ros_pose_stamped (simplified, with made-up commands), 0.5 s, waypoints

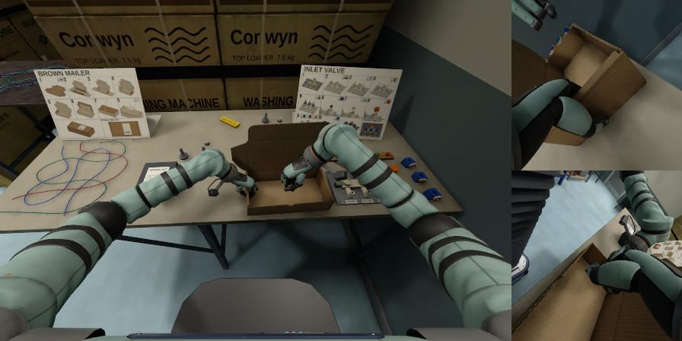R 422 -111 992, 1 -1 -100, -9 100 -1, 0, tips 32 59 85, 18 35 55, 5 34 61. L 453 33 895, 1 0 -100, -8 100 0, 4, tips 14 -35 102, 19 -51 104, 4 -52 104. Base. Head 0 49. Camera 85 -1 1481, 63 0 -77, 0 -100 0
right_pose: {position: {x: 0.4216, y: -0.1109, z: 0.9922}, orientation: {x: -0.043, y: 0.999, z: -0.004, w: 0.003}}
right_gripper: {position: 0.0000}
right_thumb: {thumb_x: 0.0318, thumb_y: 0.0587, thumb_z: 0.0849}
right_index: {index_x: 0.0175, index_y: 0.0352, index_z: 0.0554}
right_middle: {middle_x: 0.0049, middle_y: 0.0337, middle_z: 0.0606}
left_pose: {position: {x: 0.4526, y: 0.0330, z: 0.8952}, orientation: {x: -0.041, y: 0.999, z: 0.000, w: 0.006}}
left_gripper: {position: 0.0036}
left_thumb: {thumb_x: 0.0140, thumb_y: -0.0348, thumb_z: 0.1021}
left_index: {index_x: 0.0188, index_y: -0.0506, index_z: 0.1043}
left_middle: {middle_x: 0.0042, middle_y: -0.0515, middle_z: 0.1039}
base: {forward: 0.0000, left: 0.0000, turn_left: 0.000}
head: {pan: 0.000, tilt: 0.852}

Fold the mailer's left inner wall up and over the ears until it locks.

right_pose: {position: {x: 0.4229, y: -0.0769, z: 0.9876}, orientation: {x: -0.039, y: 0.997, z: -0.002, w: 0.067}}
right_thumb: {thumb_x: 0.0288, thumb_y: 0.0547, thumb_z: 0.0859}
right_index: {index_x: 0.0176, index_y: 0.0352, index_z: 0.0536}
right_middle: {middle_x: 0.0049, middle_y: 0.0336, middle_z: 0.0534}
left_pose: {position: {x: 0.4524, y: 0.0340, z: 0.8899}, orientation: {x: -0.039, y: 0.999, z: 0.001, w: 0.005}}
left_gripper: {position: 0.0003}
left_thumb: {thumb_x: 0.0143, thumb_y: -0.0529, thumb_z: 0.0937}
left_index: {index_x: 0.0163, index_y: -0.0336, index_z: 0.0971}
left_middle: {middle_x: 0.0041, middle_y: -0.0455, middle_z: 0.1017}
